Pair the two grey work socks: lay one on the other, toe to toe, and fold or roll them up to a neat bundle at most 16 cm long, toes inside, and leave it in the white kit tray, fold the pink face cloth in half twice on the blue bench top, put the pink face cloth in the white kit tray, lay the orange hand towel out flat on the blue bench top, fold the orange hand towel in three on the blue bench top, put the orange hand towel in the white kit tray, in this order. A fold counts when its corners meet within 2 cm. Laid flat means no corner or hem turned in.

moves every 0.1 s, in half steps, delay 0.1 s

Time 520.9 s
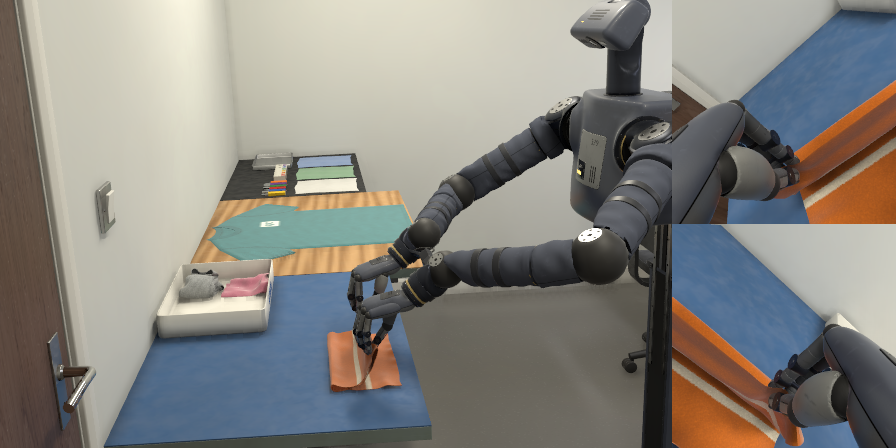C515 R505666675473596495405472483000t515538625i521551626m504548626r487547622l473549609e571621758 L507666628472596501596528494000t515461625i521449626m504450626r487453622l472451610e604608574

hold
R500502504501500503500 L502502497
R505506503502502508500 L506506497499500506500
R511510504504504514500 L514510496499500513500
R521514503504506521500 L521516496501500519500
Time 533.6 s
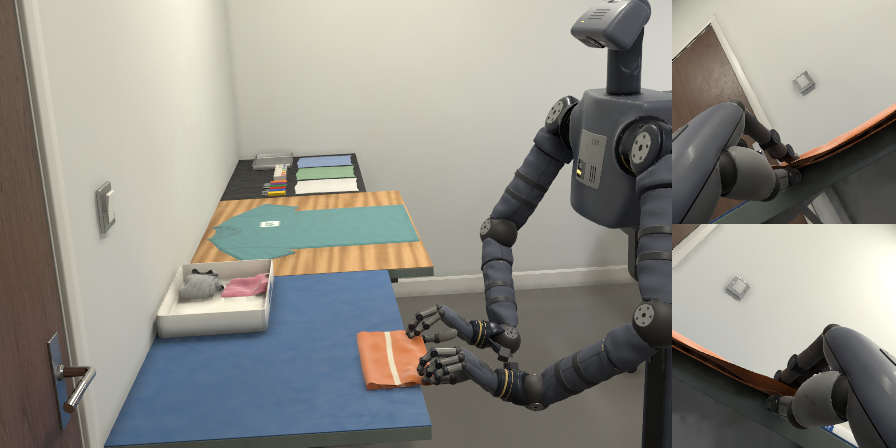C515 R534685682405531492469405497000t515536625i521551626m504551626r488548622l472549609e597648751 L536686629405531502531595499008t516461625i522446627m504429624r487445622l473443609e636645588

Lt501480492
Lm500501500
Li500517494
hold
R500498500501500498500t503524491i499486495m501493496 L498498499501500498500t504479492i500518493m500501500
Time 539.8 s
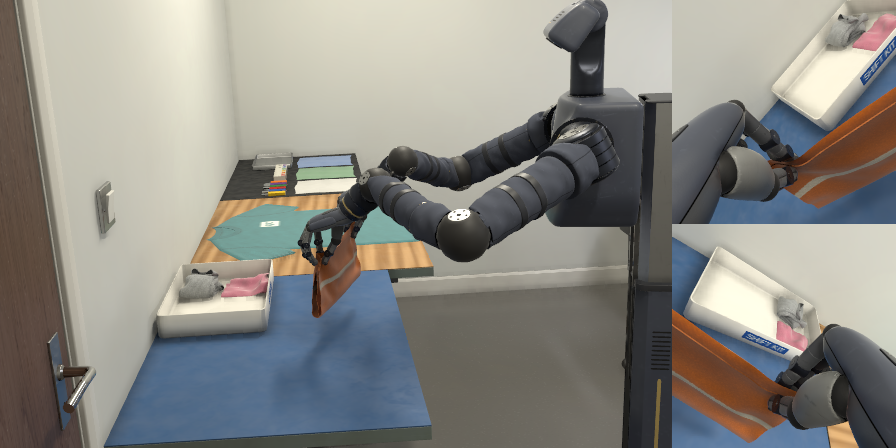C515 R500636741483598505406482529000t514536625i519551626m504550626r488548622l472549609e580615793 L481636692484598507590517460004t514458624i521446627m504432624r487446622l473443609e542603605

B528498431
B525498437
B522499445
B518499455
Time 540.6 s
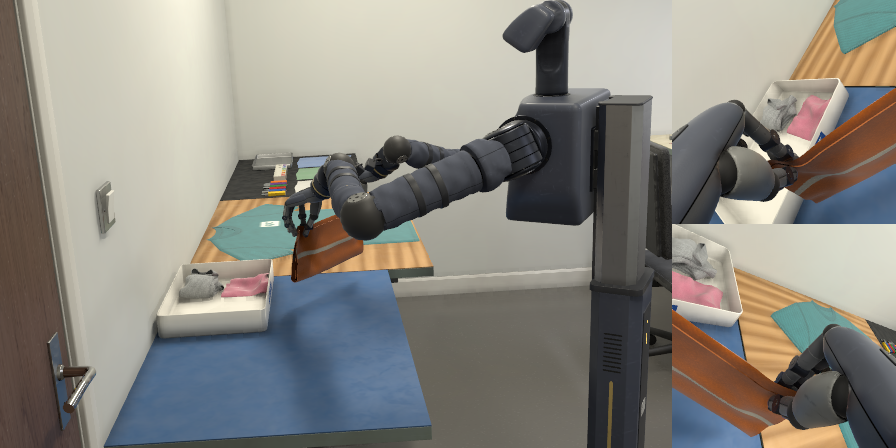C515 R504637784485598509417483554000t514536625i519551626m504550626r488548622l472549609e595615813 L473636742486599511576517438004t514458624i521446627m504432624r487446622l473443609e508603641

B510500520
B519500534
R493504500 L493506500 B526501548
R491504499 L491506499 B532501560
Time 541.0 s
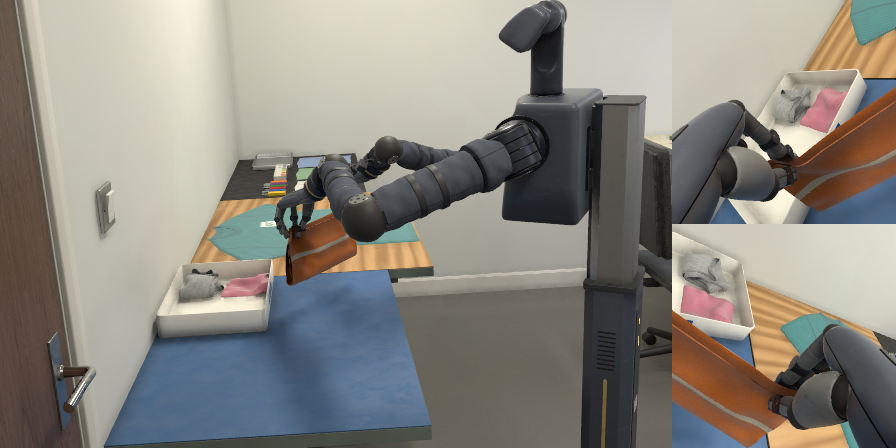C515 R491636775484598508413482546000t514536625i519551626m504550626r488548622l472549609e577615812 L463636730485598510582518445004t514458624i521446627m504432624r487446622l473443609e507603633

B536502567
B539502572
L502498497 B540503574
R500500500 L501500498 B539503573
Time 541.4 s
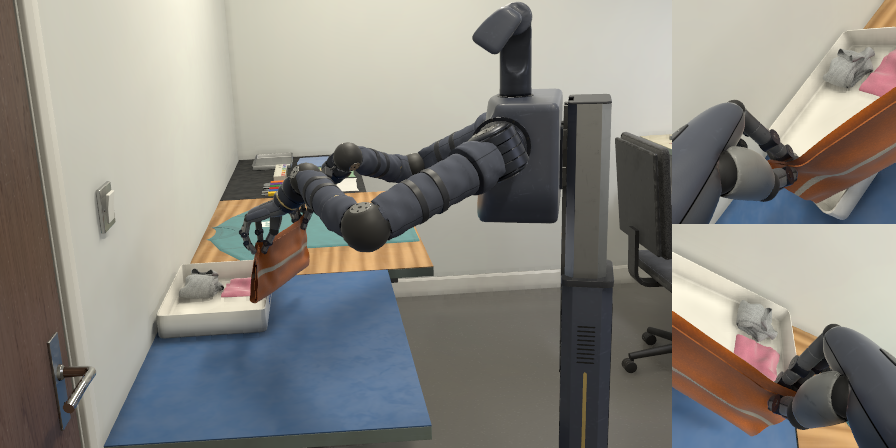C515 R462636751483598505405482527000t514536625i519551626m504550626r488548622l472549609e539615806 L445636701484598506591518463004t513458624i521446627m504432624r487446622l473443609e509603616

B536502568
B533502559
B527502550
L503496502 B520501538
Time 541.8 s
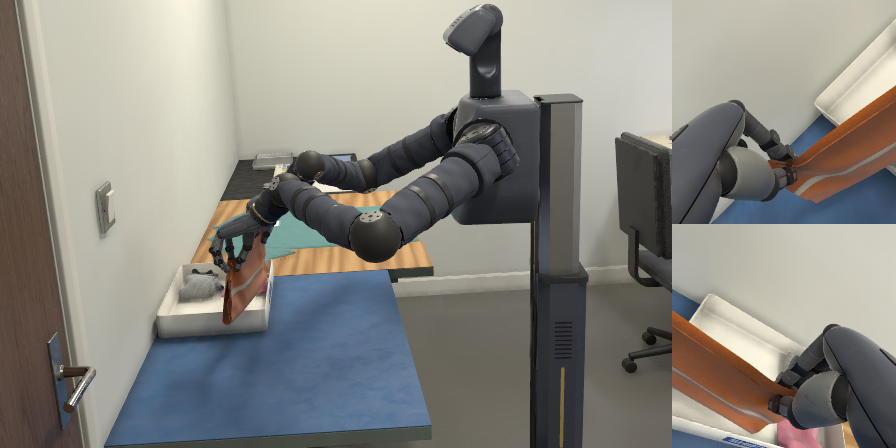C515 R442636726483598502402483508000t514536625i519551626m504550626r488548622l472549609e508615794 L434637673483598503597517481004t513458624i521446627m504432624r487446622l473443609e514603601

R505498503 B513501522
L504496505
R503498506 L503498506
hold
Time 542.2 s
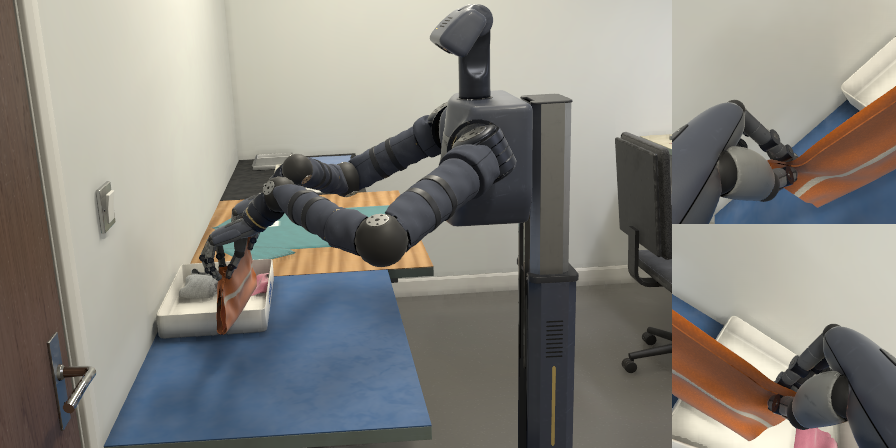C515 R438636720483598501402483505000t514536625i519551626m504550626r488548622l472549609e502615791 L433636668483598503597517485004t513458624i521446627m504432624r487446622l473443609e515603599

hold
hold
hold
hold
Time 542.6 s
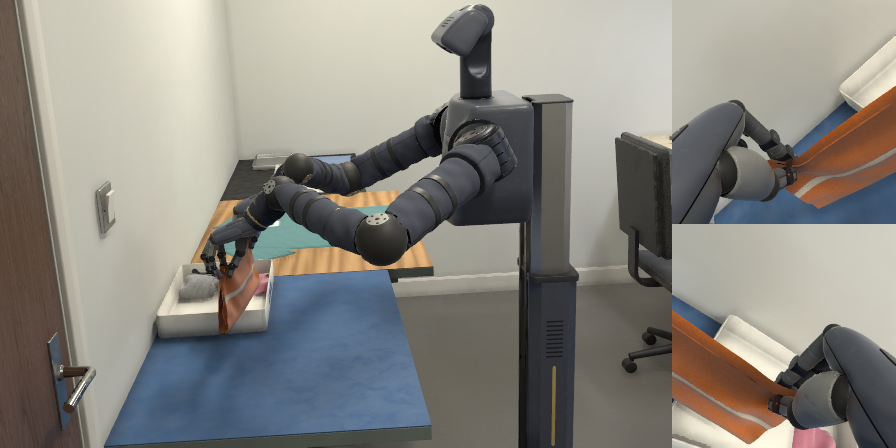C515 R438636720482598501402482505000t514536625i519551626m504550626r488548622l472549609e502615791 L433636668483598503597517485004t513458624i521446627m504432624r487446622l473443609e514603599

hold
hold
hold
hold
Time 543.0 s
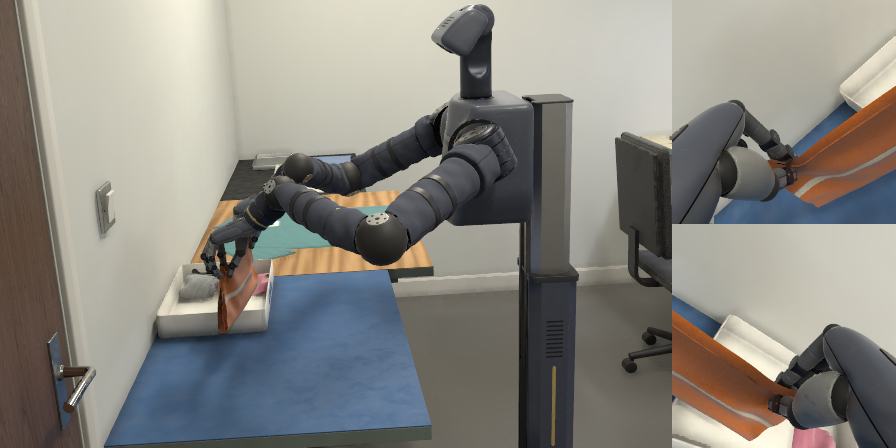C515 R439636721482598501402482505000t514536625i519551626m504550626r488548622l472549609e502615791 L433636668483598503597518485004t513458624i521446627m504432624r487446622l473443609e514603599

hold
hold
hold
hold
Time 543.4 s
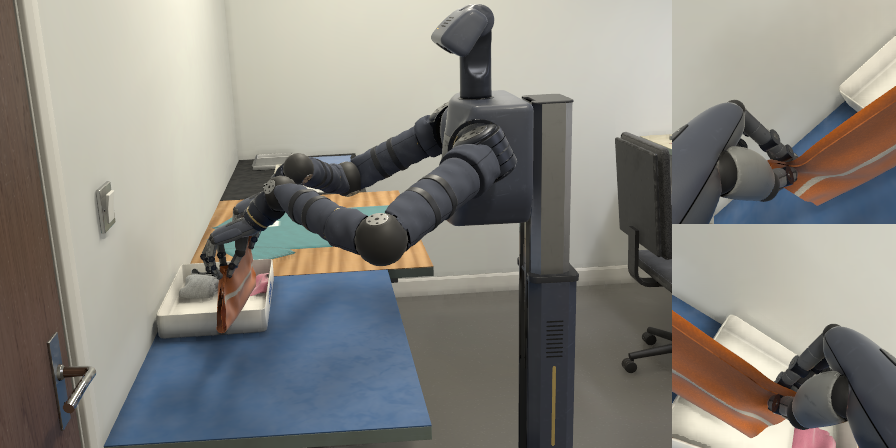C515 R439636721482598501402482505000t514536625i519551626m504550626r488548622l472549609e502615791 L433636668483598503597518485004t513458624i521446627m504432624r487446622l473443609e514603599

hold
hold
R489498519 L491498520500498500500
R474498540501498498500 L479498539
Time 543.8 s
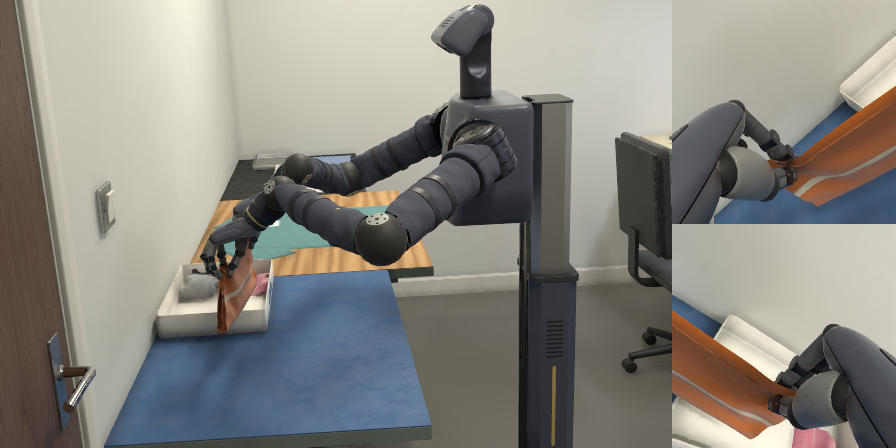C515 R438636722482598501402482505000t514536625i519551626m504550626r488548622l472549609e502615792 L432636669483598503597518485004t513458624i521446627m504432624r487446622l473443609e513603600

R461498558499496497500 L469498556499496497500
R453496568499494497500 L463500567
R451496571 L461498570499496497500
R454496570498496499500 L462498568499494497500
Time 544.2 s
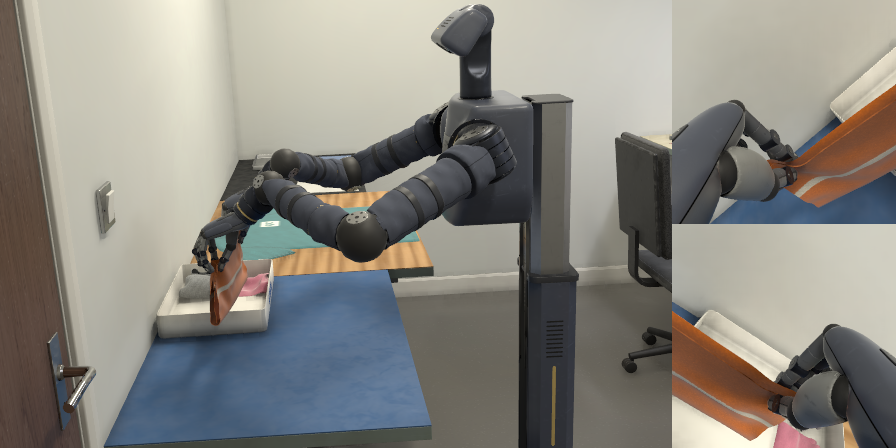C515 R428635736484599500401484501000t514536625i519551626m504550626r488548622l472549609e504613800 L425636683485599502598515488004t513458624i521446627m504432624r487446622l473443609e503604614

R455496569499494497500 L463498567501494498500
R453496568e504478528 L463498567500494500500e465488572
R451502564501496498500 L461502563498494499500
R451506560499494497500 L461506558499496497500
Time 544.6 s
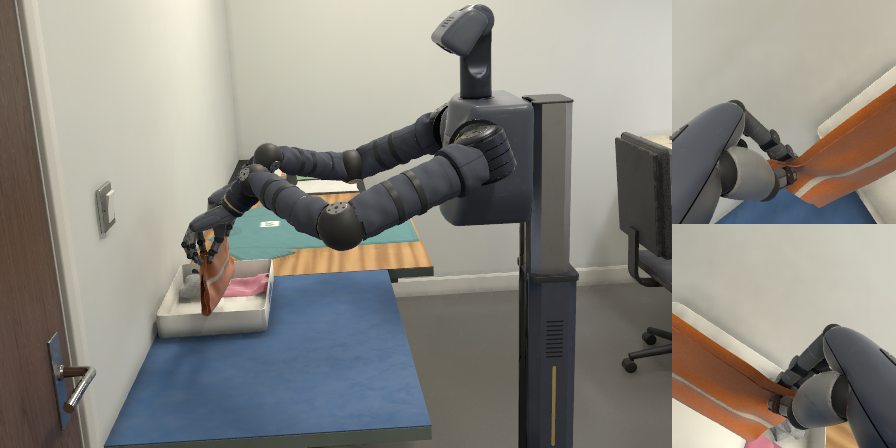C515 R418635750486599500401486498000t514536625i519551626m504550626r488548622l472549609e505609806 L416636698487599501599513492004t513458624i521446627m504432624r487446622l473443609e495602631

R451510552499494497500 L461510551499496497500
R451512548499496497500 L461512547501494498500
R457514542501496498500 L466516543501494498500
R463520536501496498500 L470522536
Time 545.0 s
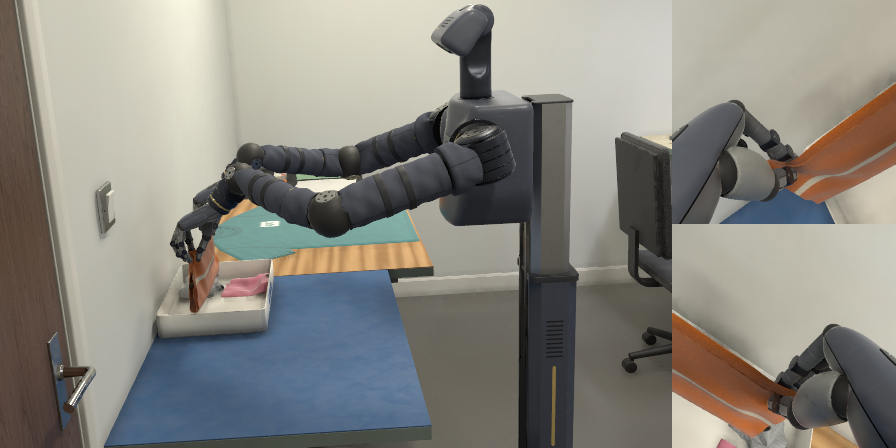C515 R407638761489599499401489494000t514536625i519551626m504550626r488548622l472549609e504607805 L408639709489599501599511496004t513458624i521446627m504432624r487446622l473443609e491601647

R475528523 L481528521500498500500
R490532508 L491532507
R500522500 L498522499
L501508498
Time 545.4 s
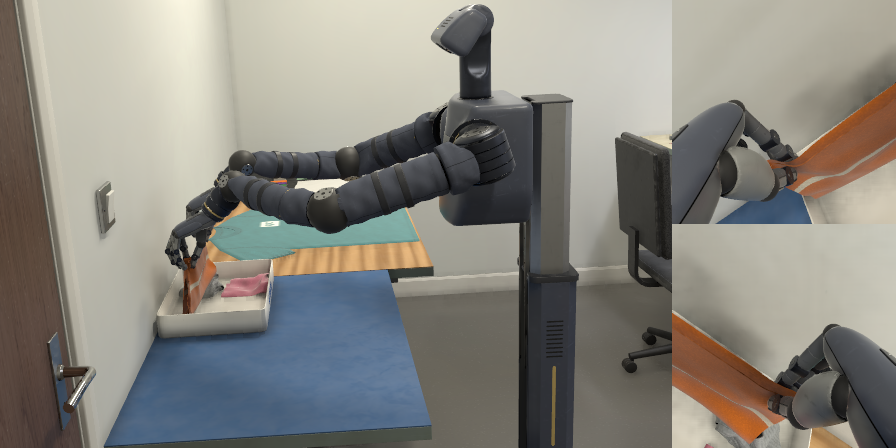C515 R404644764490599499401490493000t514536625i519551626m504550626r488548622l472549609e504608804 L405645712490599500599510497004t513458624i521446627m504432624r487446622l473443609e492602653

R500498500
hold
hold
hold
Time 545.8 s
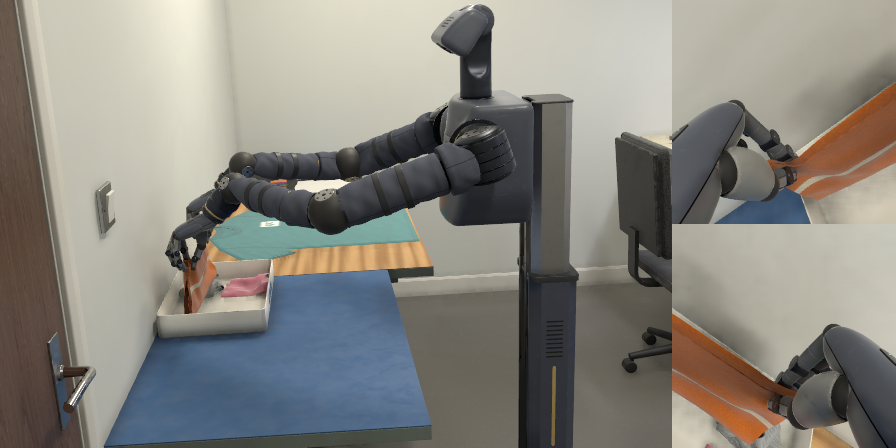C515 R404644764490599499401490493000t514536625i519551626m504550626r488548622l472549609e504608803 L405645712489599500599511497004t513458624i521446627m504432624r487446622l473443609e492602653

hold
hold
R504514500500502500500 L503516499497504501500
R509528501500504500500 L506532501496506500500
R516536500500506500500 L512538500493506500500
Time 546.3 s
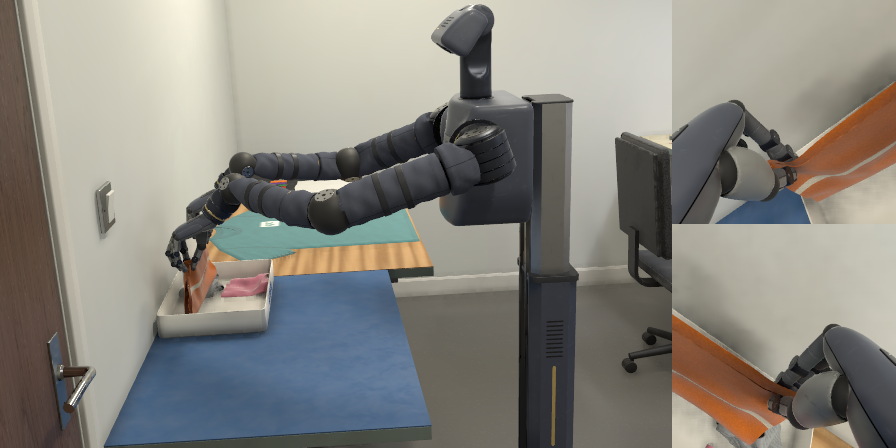C515 R404646764490599499401490494000t514536625i519551626m504550626r488548622l472549609e505609804 L405647712489599499599511495004t513458624i521446627m504432624r487446622l473443609e492604653

R521536500501506503500 L516536500493504500500
R528530500 L522534501494502503500
R533526503499500502500 L529530503494500503500e508514486
R536526502498500503500 L534526501494500503500
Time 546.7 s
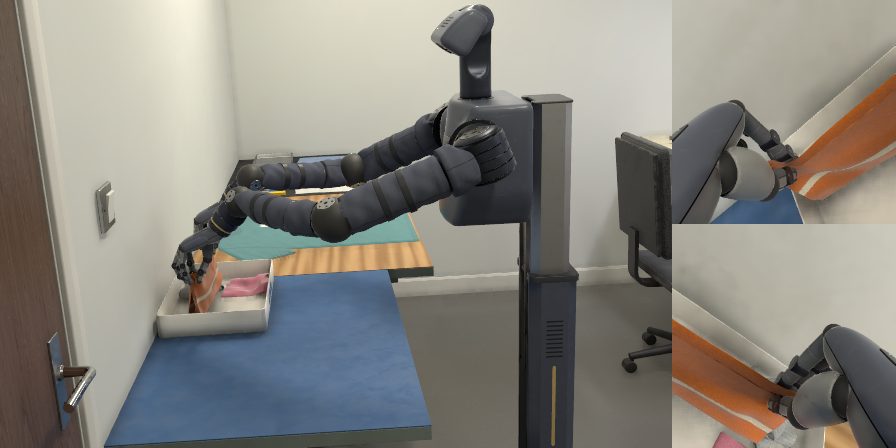C515 R409653764488599500401488497000t514536625i519551626m504550626r488548622l472549609e509614807 L409655712488599495599512492004t513458624i521446627m504432624r487446622l473443609e494608651

R536526502 L534524501495500504500
R535524500501500503500e524512523 L534526501495500504500
R534522501 L534526501494498503500
R536524502 L532524500494498503500
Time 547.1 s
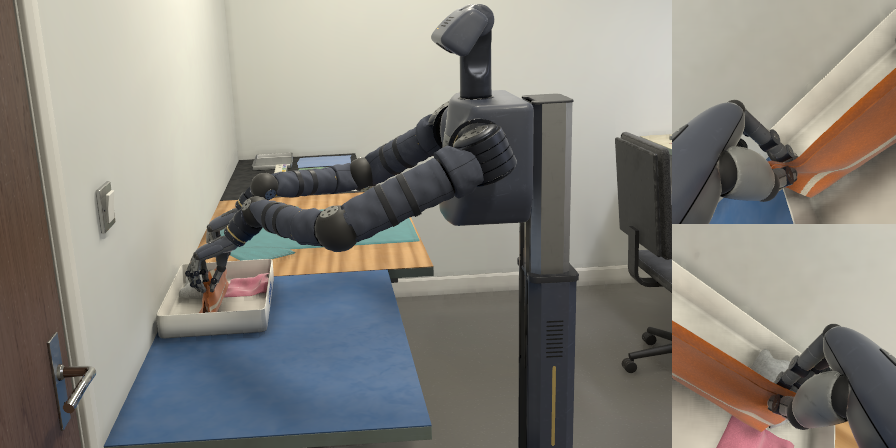C515 R417659764486599500401486497000t514536625i519551626m504550626r488548622l472549609e515618812 L417661712485598490599514492004t513458624i521446627m504432624r487446622l473443609e495612648

R536524502499500502500 L535524500496500502500
R534524501 L532522500496500502500
R531520499 L530522501495500504500
R518512501502500501500 L518512501496500502500
